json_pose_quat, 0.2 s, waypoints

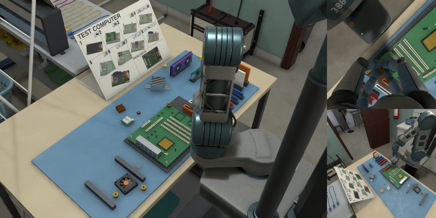R 313 -58 73, 1 0 -100, 100 0 1, 13, tips 0 -15 157, 15 0 157, 0 17 157, -16 0 157. Base. Camera -167 724 1070, 46 -52 -72, -75 -66 1
{"arm": {"position": [0.313, -0.058, 0.073], "rotation": [0.002, 0.706, 0.709, 0.003], "gripper": 0.013, "thumb": [0.000, -0.015, 0.157], "index": [0.015, 0.000, 0.157], "middle": [0.000, 0.017, 0.157], "ring": [-0.016, 0.000, 0.157]}, "base": [0.000, 0.000, 0.000]}

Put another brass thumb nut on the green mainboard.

{"arm": {"position": [0.313, -0.058, 0.072], "rotation": [0.001, 0.706, 0.708, 0.001], "gripper": 0.000, "thumb": [0.000, -0.005, 0.153], "index": [0.001, 0.000, 0.150], "middle": [0.000, 0.002, 0.150], "ring": [-0.003, 0.000, 0.150]}}
